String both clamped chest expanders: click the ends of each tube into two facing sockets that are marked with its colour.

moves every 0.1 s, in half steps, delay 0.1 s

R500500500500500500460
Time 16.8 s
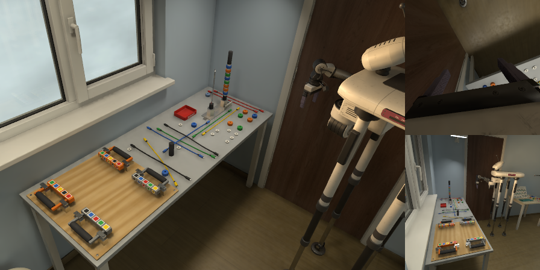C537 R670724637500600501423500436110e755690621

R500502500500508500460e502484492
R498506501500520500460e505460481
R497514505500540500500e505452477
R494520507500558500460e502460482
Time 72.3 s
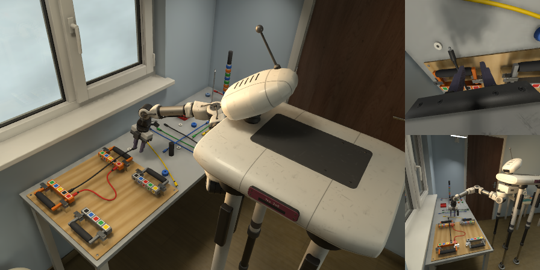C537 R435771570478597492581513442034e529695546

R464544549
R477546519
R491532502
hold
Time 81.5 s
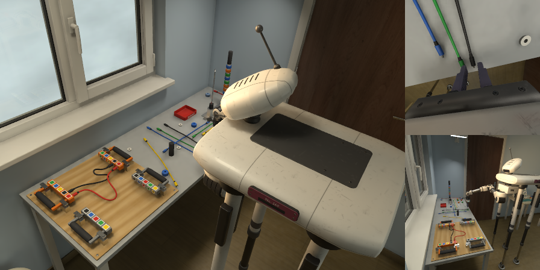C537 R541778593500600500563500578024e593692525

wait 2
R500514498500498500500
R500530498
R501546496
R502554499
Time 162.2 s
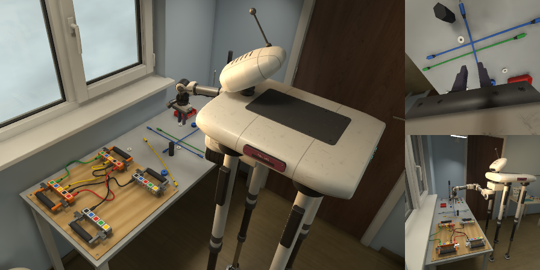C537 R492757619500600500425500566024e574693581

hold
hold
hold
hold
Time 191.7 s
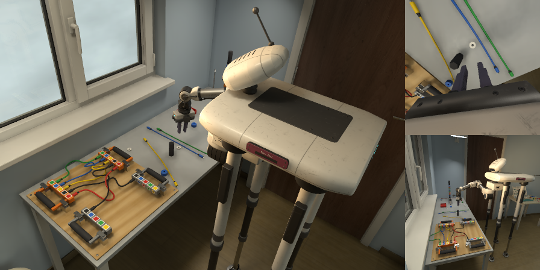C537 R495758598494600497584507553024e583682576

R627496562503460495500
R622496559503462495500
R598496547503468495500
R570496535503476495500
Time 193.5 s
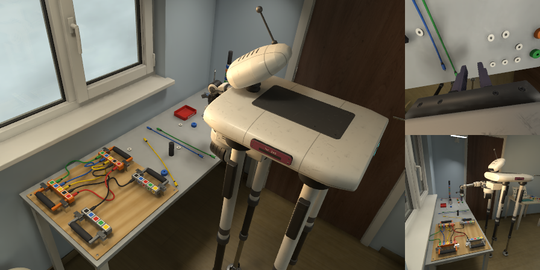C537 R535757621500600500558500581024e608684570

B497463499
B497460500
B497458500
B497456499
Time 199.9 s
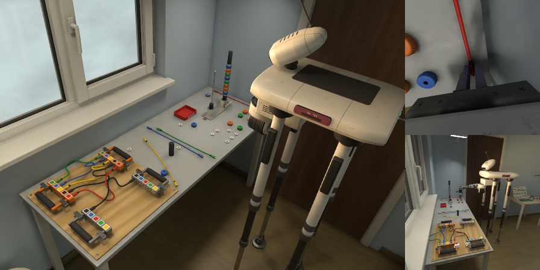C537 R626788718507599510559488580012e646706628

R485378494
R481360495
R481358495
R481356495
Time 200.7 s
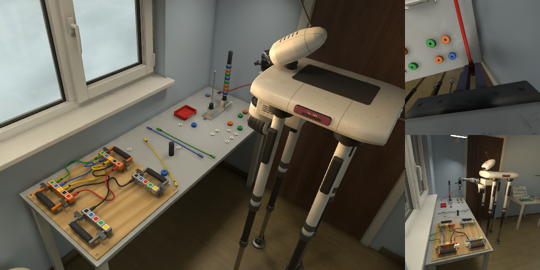C537 R619739716508599510559488580012e644682625

R479358491e469448501
R479364477497500503500e481472502
R480378454495500505500e497484493
R485414416490500508500e529496474
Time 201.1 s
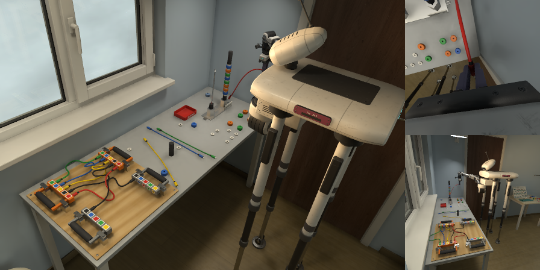C537 R615707712506599509559489580012e639671624

R489450389488500509500e555498451
R496480394488500509500
R496494419490500508500
R498504456
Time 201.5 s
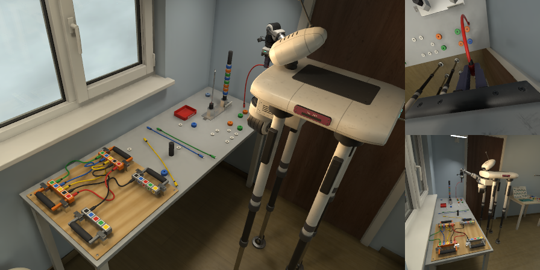C537 R613697693501600502559497580012e649670615

hold
hold
R500502500498500500500
hold
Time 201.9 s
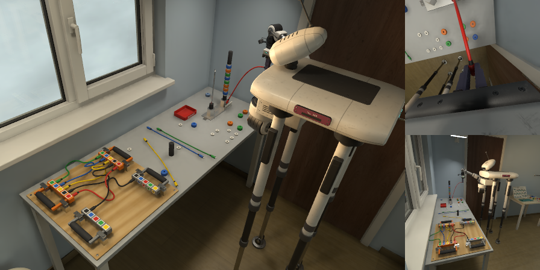C537 R613698689500600500560500580012e650671614

hold
hold
Re501510504
Re503526513
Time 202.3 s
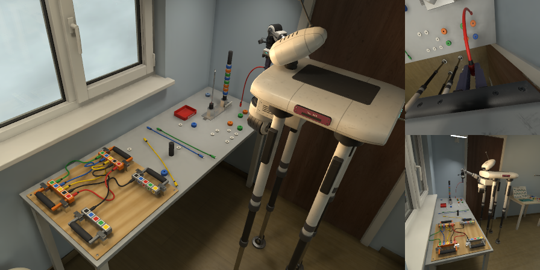C537 R613698689500600500560500580012e650671614

Re504540517
hold
hold
R498500500
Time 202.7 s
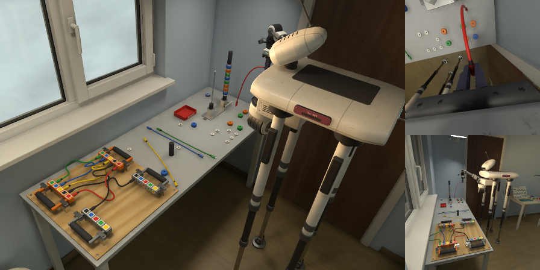C537 R613698689500600500560500580012e651676617

hold
hold
hold
B500501500
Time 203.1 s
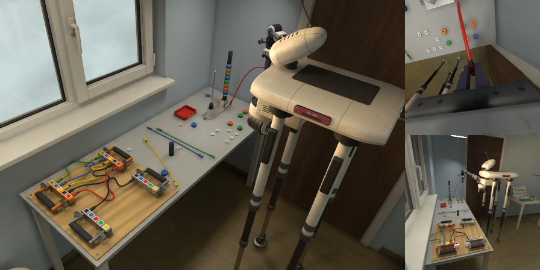C537 R613698689500600500560500580012e650676617

B498503500
B496507500
B493512500
B490517501
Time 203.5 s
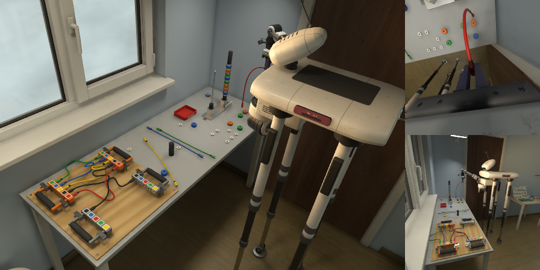C537 R613698687500600500560500580012e650676614

B487522501
B485526501
B483530500
B480533501
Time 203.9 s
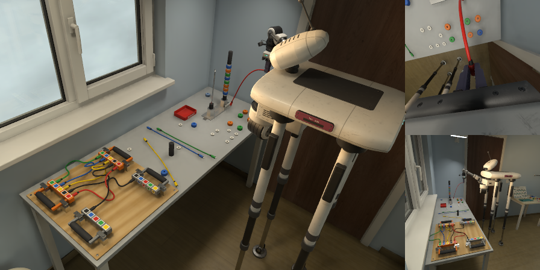C537 R611698677500600500559500580012e649676602

B478536501
B476539501
R500498500 B475542501
B474544501
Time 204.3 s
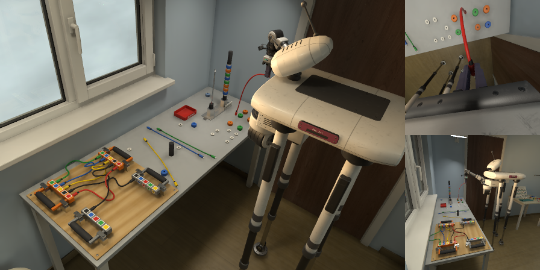C537 R609698659500600500559500581012e647676584

B474546501
B473547501
B472547501
B472547501
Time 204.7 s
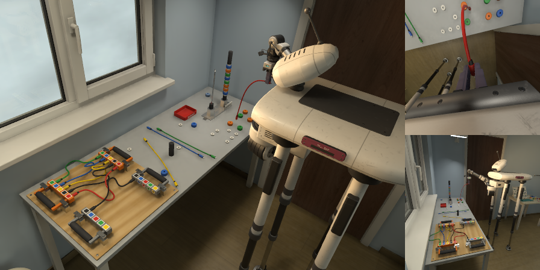C537 R607698641500600500559500581012e645676568

B472547501
B473546501
B474544501
B475542501
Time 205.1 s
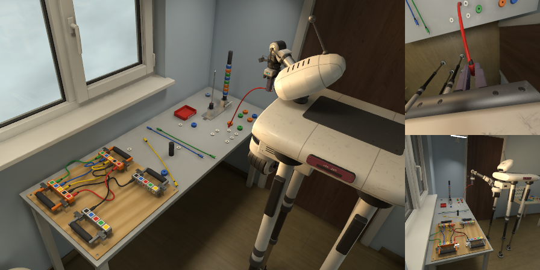C537 R604698616500600500559500581012e642676541

B476540501
B478538501
B480535501
B482531501
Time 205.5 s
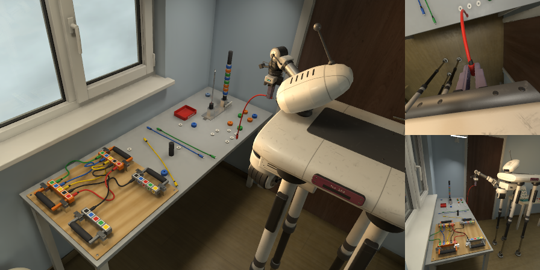C537 R602698598500600500559500581012e640676524

B484527501
B486523500
B489518500
B492514500
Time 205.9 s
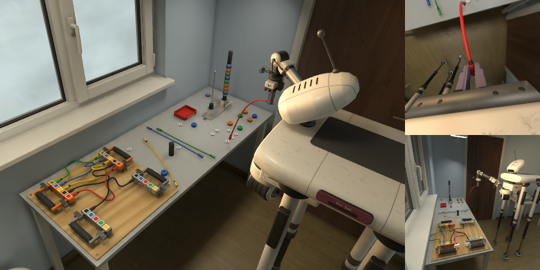C537 R600698586500600500558500581012e639676514

B495509500
hold
hold
hold
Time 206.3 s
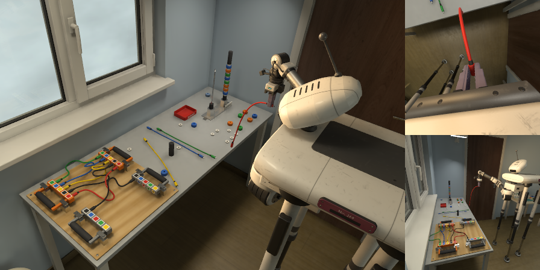C537 R600698582500600500558500581012e639676510

hold
hold
hold
hold
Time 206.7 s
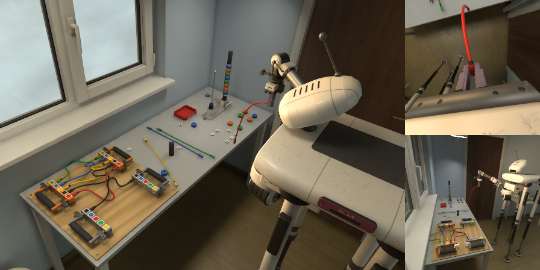C537 R600698582500600500558500581012e639676510

hold
hold
hold
hold
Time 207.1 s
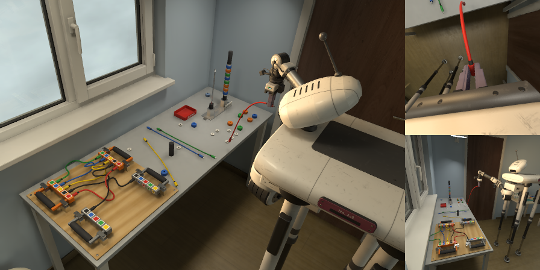C537 R600698582500600500558500581012e639676510

R478498491500508500500e496476493
R452498478499516498500e492466490
R416498462499526498500
R391500450497534497500e478486513
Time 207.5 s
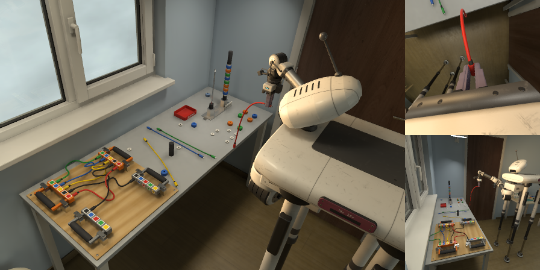C537 R594698579502600499564500577012e637671509

R374500442497538497500e467494527
R370498441497540497500e459496536
R370498441497540497500e452496540
R370498441494542499500e442496544
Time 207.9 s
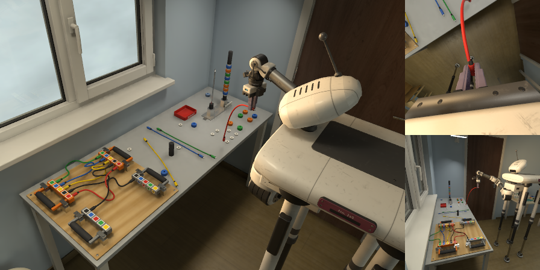C537 R569698568503600497582499557012e629670515

R370500439494542499500e436500545
R370498441494542499500e428498545
R370498441496542499500e423494541
R370498441496542499500e417492538
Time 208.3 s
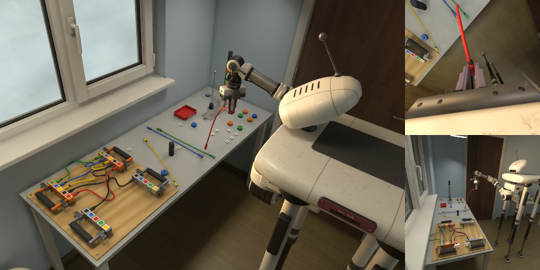C537 R546697557503600492594500535012e619669522

R370500441496542499500e413486531
R370498441494542501500e407488528
R369498439496540501500e405484521
R368498440496540501500
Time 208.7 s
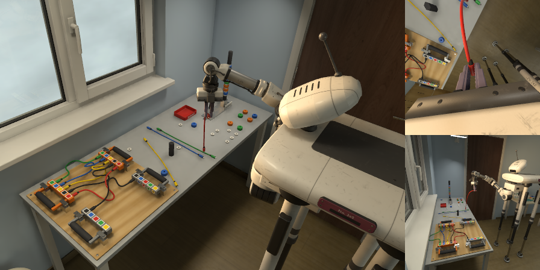C537 R517697544501599487600500503012e596666530

R368498440496542501500
R370500443495542503500e397500511
R370500441495542503500e393508508
R370500441495542503500e388516505
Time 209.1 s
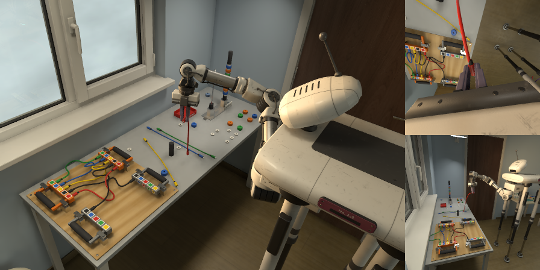C537 R493697533497599485598500479012e581663531

R368498440495542503500e386512494
R370500439495538503500e391508485
R378506433495534505500e400506479
R386508424492526508500e408522483
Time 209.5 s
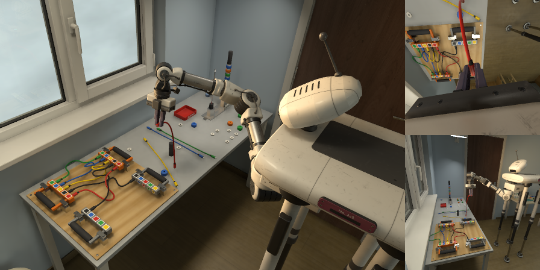C537 R464697519491598482587499450012e553666529

R399514415488518509500e419534485
R411520407485510511500e431532486
R420532403485504513500
R426540405485500513500
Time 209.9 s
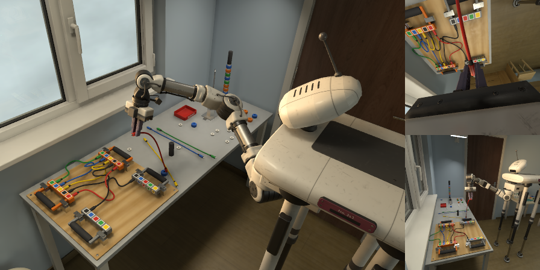C537 R444700501482595475580500440012e538672526

R433556410485500513500
R437570418485500511500
R445584426489500510500
R451594435492500508500e468544495
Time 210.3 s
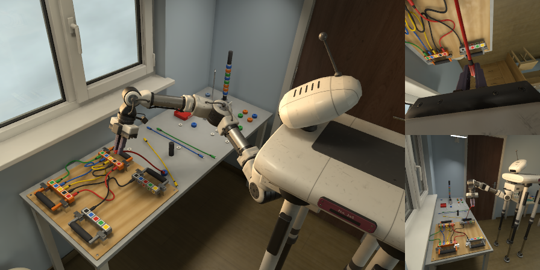C537 R431712483475591466580499440012e529681524

R461604448e471540493
R467610457500500500500e470542489
R475616465505500497500
R480620473510500494500
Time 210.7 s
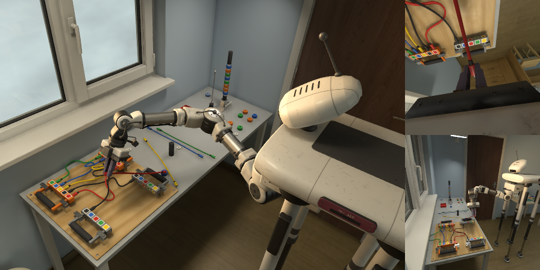C537 R423733473473589464580500441012e523690522

R486622482520500486500
R489620487529500480500
R494610492537500474500
R500596498540500470500
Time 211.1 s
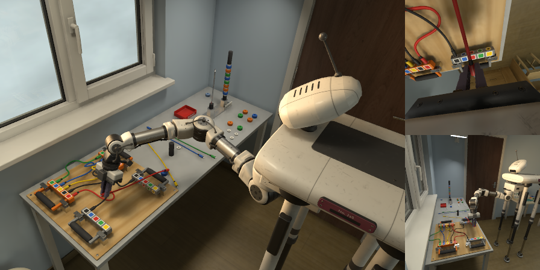C537 R420757469483596477581500441012e512694513

R501572502535502475500
R501550502527502482500
R501526502517500490500
hold
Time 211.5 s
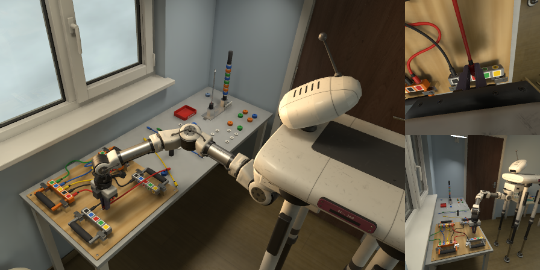C537 R420771469498600497580500440012e504695503

hold
hold
hold
hold
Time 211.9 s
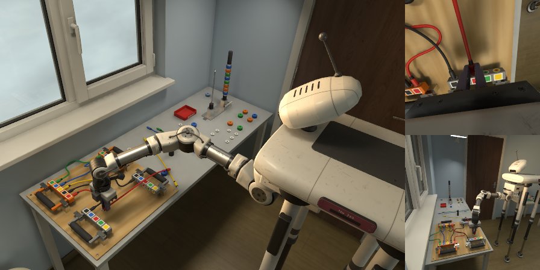C537 R420772469500600500580500440012e502696501

hold
hold
R498522500
R494542499
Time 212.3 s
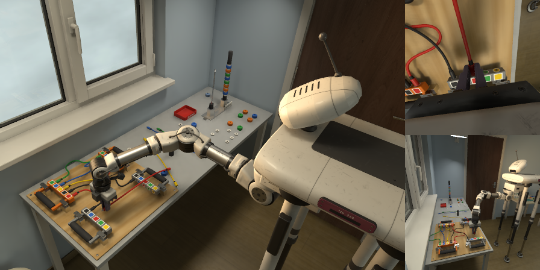C537 R420772469500600500580500440012e502696501

R489550493500502500500
R486540489
R485524484
R488510483
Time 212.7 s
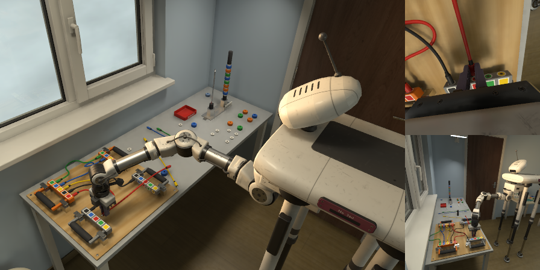C537 R418781467500600500580500440012e499701498

R488500481498500501500
R489498479497500503500
R490502481
R493500484
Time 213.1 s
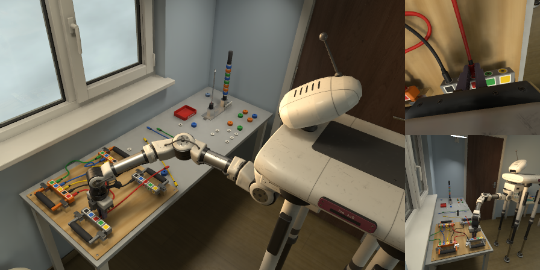C537 R417781466500600500580500439012e498702496

hold
hold
R491500477495498503500
R486500470
R484500463493498504500
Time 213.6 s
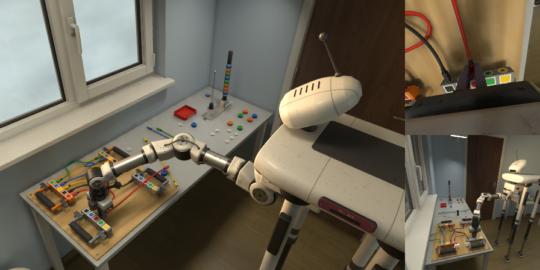C537 R416781465500600501579500439012e498702496

R484500461
R484500463
R485500466
R489500475493498504500
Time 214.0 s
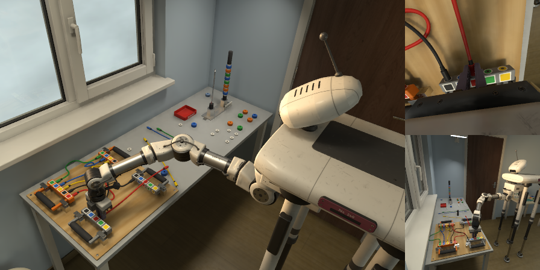C537 R416781465501600501579500439012e497702494

R495500486
R500500498495498503500
R505500505498500501500
R505500505
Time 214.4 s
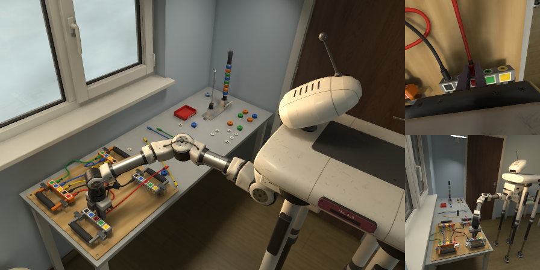C537 R416781465500600501580500440012e498702495

hold
hold
R500500500500500500500 B500500500
hold
